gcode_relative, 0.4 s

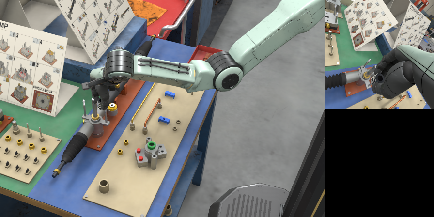R 695 290 1102, 0 0 -100, 63 -77 0, 21, tips 20 36 148, 31 77 150, 8 77 149, -13 51 67. Camera 276 1249 2034, 16 -72 -68, -96 -26 5

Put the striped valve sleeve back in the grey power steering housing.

G91 G1 X36.8 Y-26.9 Z5.4 A-0.2 B0.1 C-5.4 S7.0
